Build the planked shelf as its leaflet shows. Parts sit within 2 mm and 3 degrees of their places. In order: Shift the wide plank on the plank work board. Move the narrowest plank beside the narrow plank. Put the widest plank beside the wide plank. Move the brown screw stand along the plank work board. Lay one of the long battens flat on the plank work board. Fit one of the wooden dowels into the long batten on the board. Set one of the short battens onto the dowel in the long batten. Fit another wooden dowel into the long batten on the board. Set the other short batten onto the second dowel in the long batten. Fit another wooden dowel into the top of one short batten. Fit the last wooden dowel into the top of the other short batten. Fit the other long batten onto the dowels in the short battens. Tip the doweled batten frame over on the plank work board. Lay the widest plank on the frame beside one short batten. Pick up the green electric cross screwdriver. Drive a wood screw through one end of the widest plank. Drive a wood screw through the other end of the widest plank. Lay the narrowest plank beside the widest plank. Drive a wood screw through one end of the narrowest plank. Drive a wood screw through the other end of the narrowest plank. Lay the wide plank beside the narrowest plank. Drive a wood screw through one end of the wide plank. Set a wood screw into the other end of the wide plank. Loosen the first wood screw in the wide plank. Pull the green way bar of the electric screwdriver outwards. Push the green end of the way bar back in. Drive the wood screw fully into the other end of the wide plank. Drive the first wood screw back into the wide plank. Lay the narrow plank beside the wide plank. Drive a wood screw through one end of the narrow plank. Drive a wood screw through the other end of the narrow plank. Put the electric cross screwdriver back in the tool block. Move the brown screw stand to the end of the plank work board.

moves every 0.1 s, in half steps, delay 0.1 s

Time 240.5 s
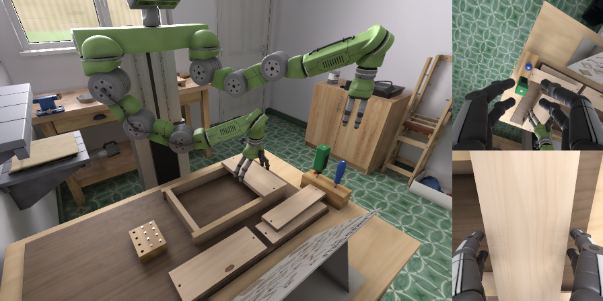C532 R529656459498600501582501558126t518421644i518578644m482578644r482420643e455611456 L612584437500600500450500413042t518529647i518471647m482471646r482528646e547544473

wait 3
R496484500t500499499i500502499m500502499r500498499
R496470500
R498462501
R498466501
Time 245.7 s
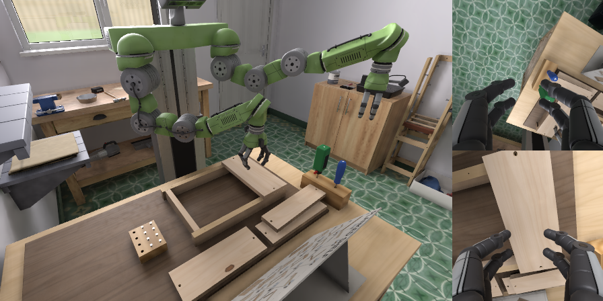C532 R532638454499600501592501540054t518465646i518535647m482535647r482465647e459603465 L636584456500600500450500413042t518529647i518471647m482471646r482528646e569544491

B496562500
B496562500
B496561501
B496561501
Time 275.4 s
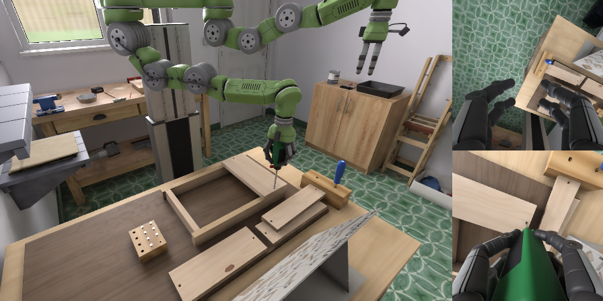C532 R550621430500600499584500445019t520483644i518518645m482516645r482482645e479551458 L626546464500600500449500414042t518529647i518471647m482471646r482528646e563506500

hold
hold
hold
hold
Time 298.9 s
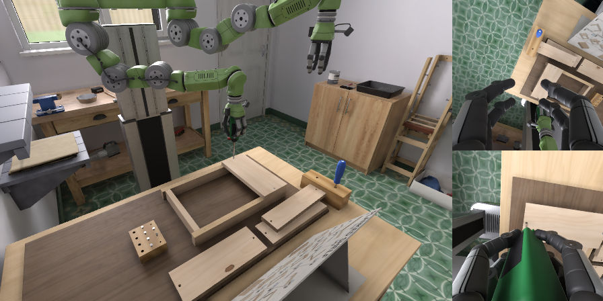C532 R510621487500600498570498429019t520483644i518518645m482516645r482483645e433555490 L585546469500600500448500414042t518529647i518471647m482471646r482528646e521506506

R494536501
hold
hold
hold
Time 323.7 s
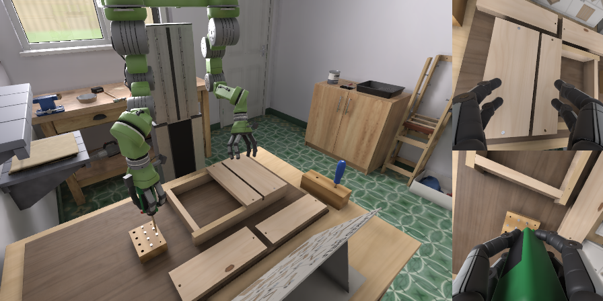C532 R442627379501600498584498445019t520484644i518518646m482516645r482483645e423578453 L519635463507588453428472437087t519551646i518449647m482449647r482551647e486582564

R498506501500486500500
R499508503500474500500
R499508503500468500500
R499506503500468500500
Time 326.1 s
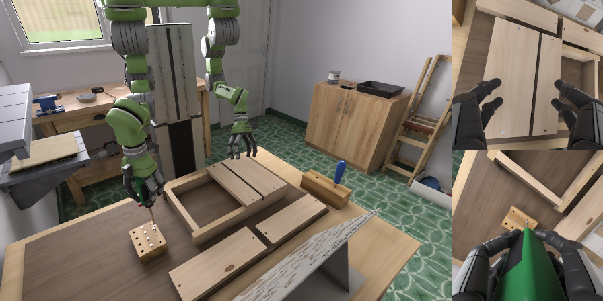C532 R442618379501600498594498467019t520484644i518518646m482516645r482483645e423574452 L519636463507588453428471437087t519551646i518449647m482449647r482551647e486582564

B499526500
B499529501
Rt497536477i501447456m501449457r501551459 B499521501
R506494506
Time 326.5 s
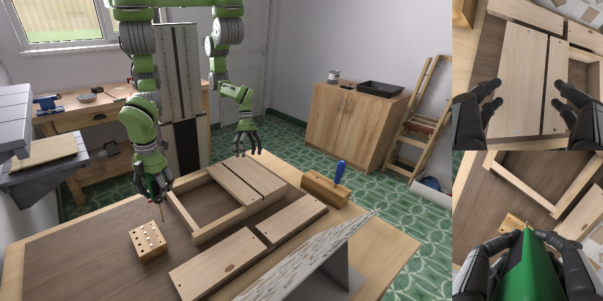C532 R449618384501600498594498467019t520483644i518518646m482516645r482483645e430574457 L527636469507588453428471437087t519551646i518449647m482449647r482551647e492582569

hold
hold
hold
hold
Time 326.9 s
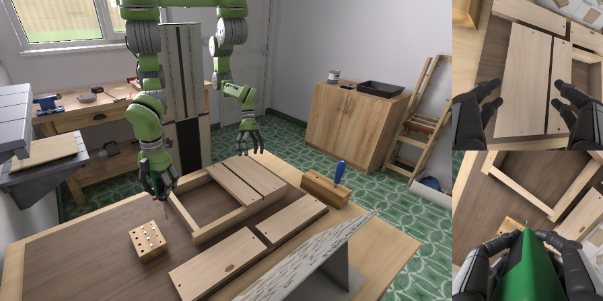C532 R450618385501600498594498467019t520483644i518518646m482517645r482483645e431575458 L527636469507588453428472437087t519551646i518449647m482449647r482551647e494582570

hold
hold
hold
hold
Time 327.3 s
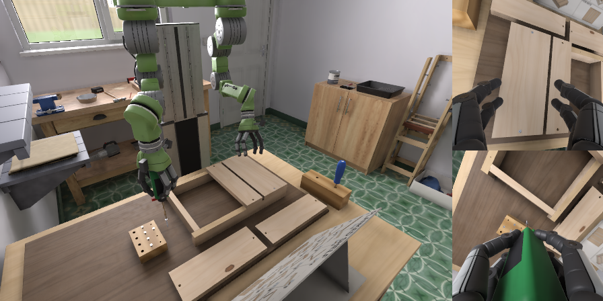C532 R450618385501600498594498467019t520483644i518518646m482517645r482483645e431574458 L528636469507588452428471437087t519551646i518449647m482449647r482551647e493582570

hold
R515496505
R539490517
R570478527
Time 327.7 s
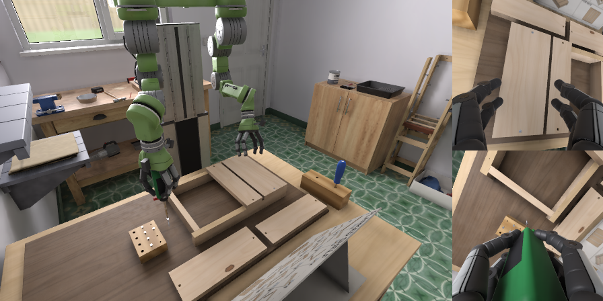C532 R452617385501600498594498467019t520483644i518518646m482517645r482483645e431574459 L527636469507588453428472437087t519551646i518449647m482449647r482551647e494582570

R591468531499500498500
R604464533501500497500
R607468531502500496500
R608476533
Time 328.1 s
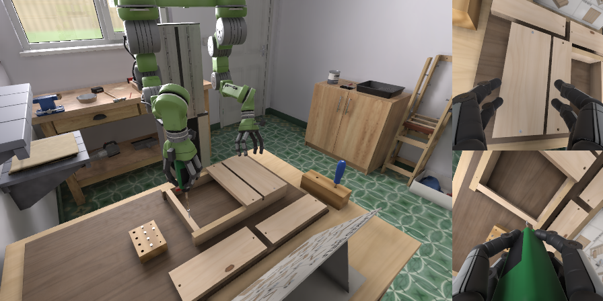C532 R471612391502600498594498467019t520483644i518518646m482517645r482483645e436570459 L528636469507588453428471437087t519551646i518449647m482449647r482551647e494582570

R606486536
R605494544e540496498 Le500498500
R606496545
R607496550
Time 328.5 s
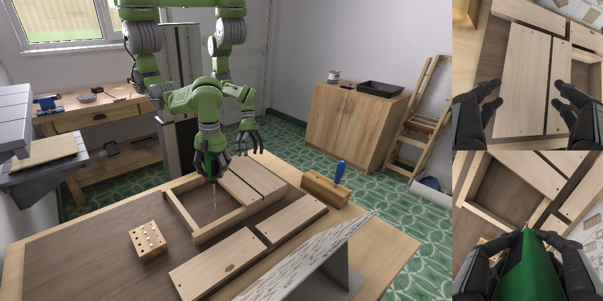C532 R493610399502600499594497467019t520483644i518518646m482517645r482483645e444567458 L527636469507588453428472437087t519551646i518449647m482449647r482551647e494582570

R605494551
R599494549500500500500
R592494544
R576492537500498500500
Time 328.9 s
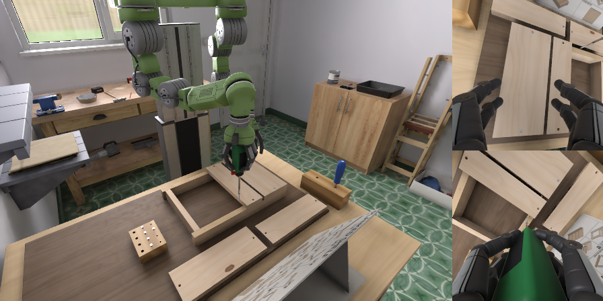C532 R515610408502600499594498467019t520483644i518518646m482517645r482483645e454564457 L528636469507588453428471437087t519551646i518449647m482449647r482551647e494581570

R558496529
R534506520499500498500
R515514510
R502512503
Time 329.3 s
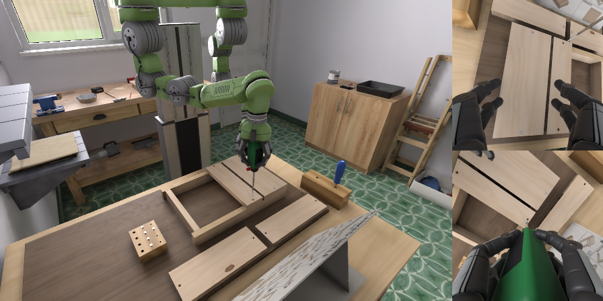C532 R526611413501600499594498467019t520483644i518518646m482517645r482483645e462562457 L528636469507588453428471437087t519551646i518449647m482449647r482551647e494581570

R498502501500500500500
R496498500
hold
hold
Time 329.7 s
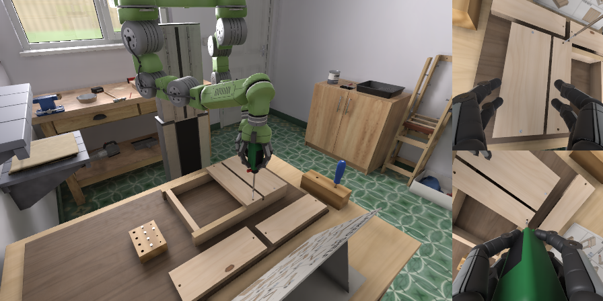C532 R526612413501600499594499467019t520483644i518518646m482517645r482483645e463563457 L528636469507588453428471437087t519551646i518449647m482449647r482551647e494581570

hold
hold
hold
R496496500
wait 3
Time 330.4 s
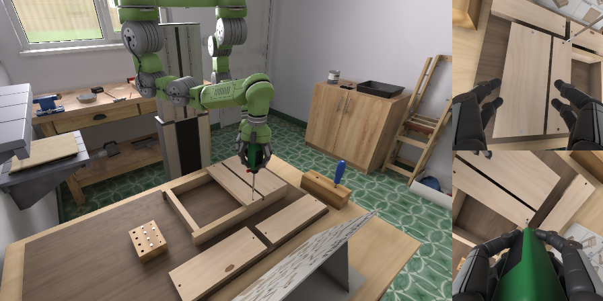C532 R526612413501600499594498467019t520483644i518518646m482517645r482483645e462563457 L528636469507588453428471437087t519551646i518449647m482449647r482551647e494581570

R502504503
R504510502
R502516503
R499520503
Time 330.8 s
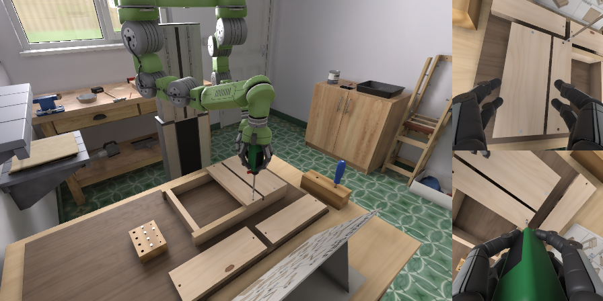C532 R526614413501600499594499467019t520483644i518518646m482517645r482483645e463563457 L528636469507588453428471437087t519551646i518449647m482449647r482551647e494581570

R497522502
R497516499
R497508499
hold
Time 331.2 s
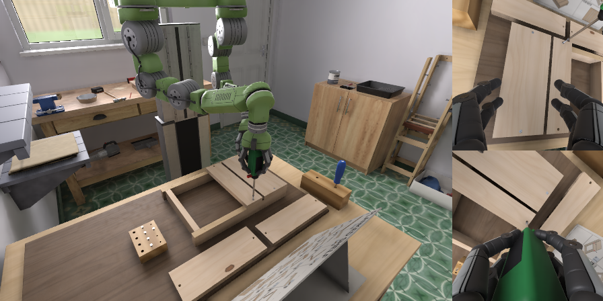C532 R526618413501600499594499467019t520483644i518518646m482517645r482483645e462565458 L528636469507588453428471437087t519551646i518449647m482449647r482551647e494581570

hold
R499498503
R499502503
R497508502
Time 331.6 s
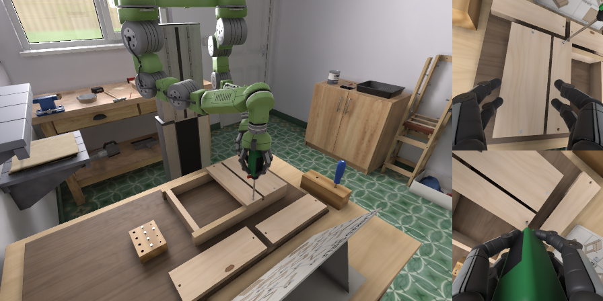C532 R526619413501600499594498467019t520483644i518518646m482517645r482483645e462566458 L528636469507588453428471437087t519551646i518449647m482449647r482551647e494581570

R497514502
R497520502
R497524502
R496530500
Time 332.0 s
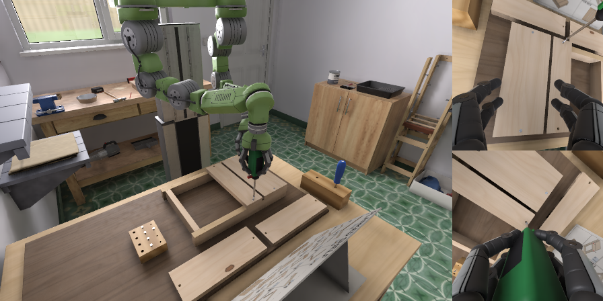C532 R527619413502600498594498467019t520483644i518518645m482517645r482483645e463566457 L527636470507588452428471437087t519551646i518449647m482449647r482551647e494581570

R496534500t499536476i500447458m500449458r500552458
hold
R496536500
R496536500
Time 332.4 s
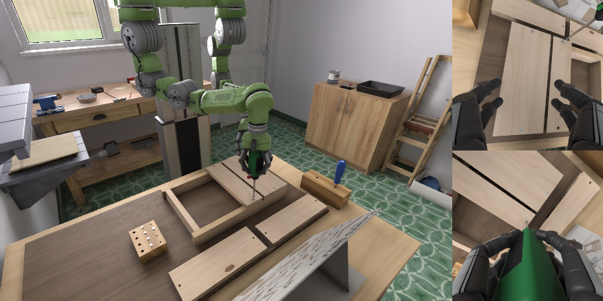C532 R526619413502600498595498468019t520483644i518518645m482516645r482483645e463566457 L527636470507588452428471437087t519551646i518449647m482449647r482551647e494581570

R496538500
hold
hold
hold
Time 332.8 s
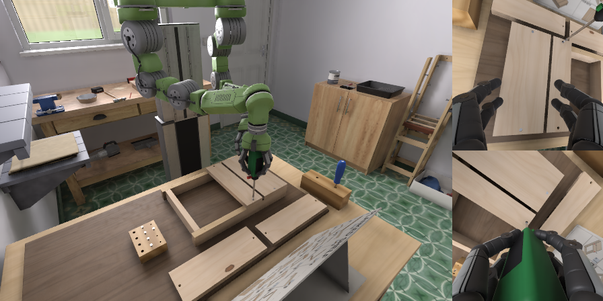C532 R526620413502600498595498468019t520483644i518518645m482516645r482483645e463566457 L527636470507588452428471437087t519551646i518449647m482449647r482551647e494582570

hold
hold
hold
R498534501
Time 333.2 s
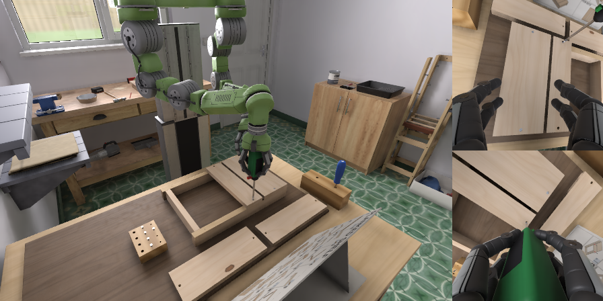C532 R526620413501600498595498468019t520483644i518518645m482516645r482483645e463566457 L527636470507588452428471437087t519551646i518449647m482449647r482551647e494582570

R498536501
hold
R496536500
hold
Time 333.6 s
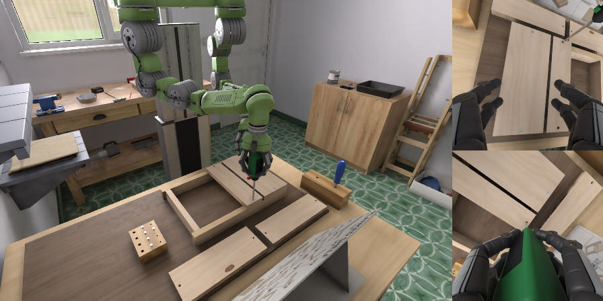C532 R526620413501600498595498468019t520483644i518518645m482516645r482483645e463566457 L527635470507588452428471437087t519551646i518449647m482449647r482551647e494582570

hold
hold
hold
hold
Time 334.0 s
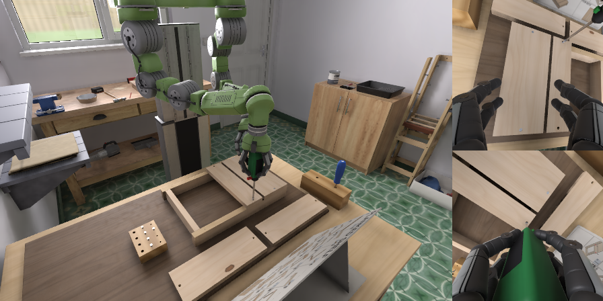C532 R526621413501600498595498468019t520483644i518518645m482516645r482483645e463566457 L527635470507588452428471437087t519551646i518449647m482449647r482551647e494582570

hold
hold
R497532502
R497532502
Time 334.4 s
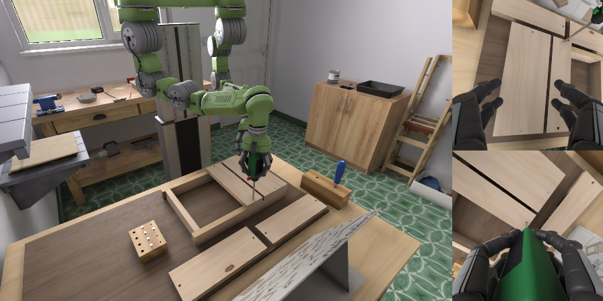C532 R526621413501600499595498468019t520483644i518518645m482516645r482483645e463567457 L527635470507588452428471437087t519551646i518449647m482449647r482551647e494582570

R497534502
R497536502
R496536500
R496536500
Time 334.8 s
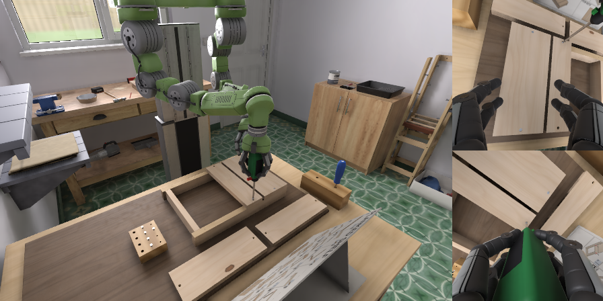C532 R526621414501600498595498468019t520483644i518518645m482516645r482483645e463567457 L527635470507588452428471437087t519551646i518449647m482449647r482551647e494582570

R497538499
hold
hold
hold
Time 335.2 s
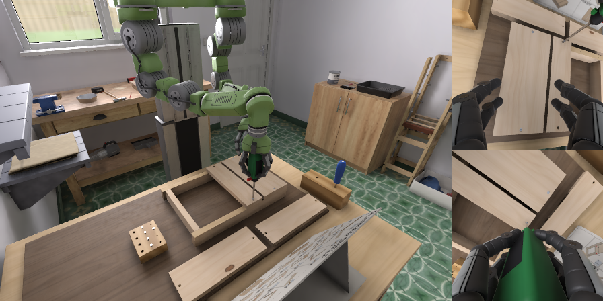C532 R526622413501600498595498468019t520483644i518518645m482516645r482483645e463567457 L527635470507588452428471437087t519551646i518449647m482449647r482551647e494582570

R497536502
R497536502
R496538500
hold
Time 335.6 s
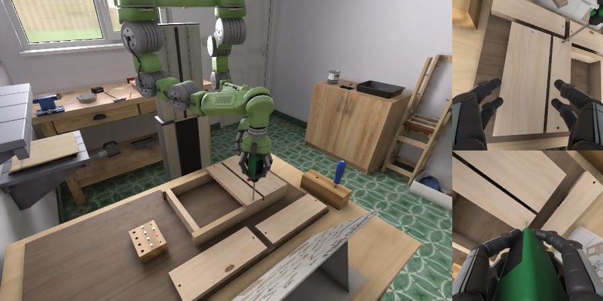C532 R526622413501600498595498469019t520483644i518518645m482516645r482483645e463567457 L527635470507588452428471437087t519551646i518449647m482449647r482551647e494582570

hold
R496538500
hold
hold
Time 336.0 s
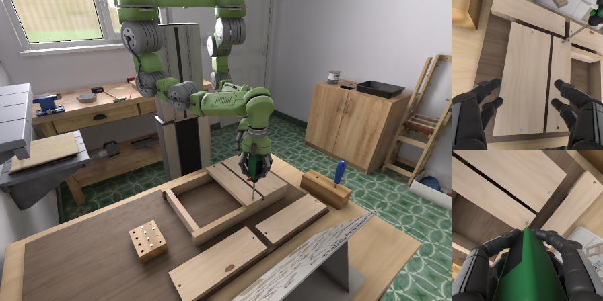C532 R526622413501600498595498469019t520483644i518518645m482516645r482483645e463567457 L527635470507588452428471437087t519551646i518449647m482449647r482551647e494582570

R497538502
R497538502
hold
R496538500
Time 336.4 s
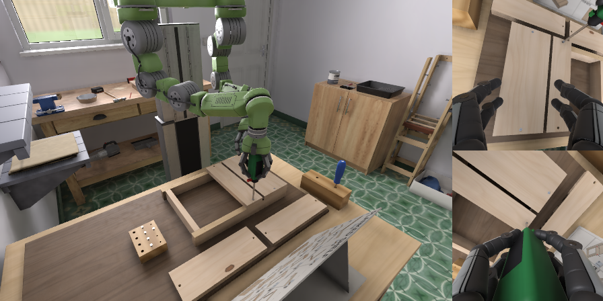C532 R526623413501600498595498469019t520483644i518518645m482516645r482483645e463567457 L527635470507588452428471437087t519551646i518449647m482449647r482551647e494582570

R496538500
R496538500
hold
R496538500
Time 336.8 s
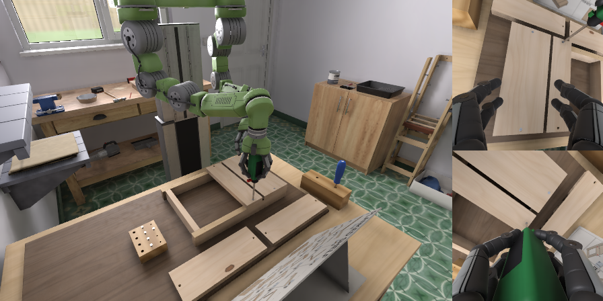C532 R526623413501600498595498469019t520483644i518518645m482516645r482483645e463568457 L527635470507588452428471437087t519551646i518449647m482449647r482551647e494582570

R496538500
R496538500
hold
R496538500
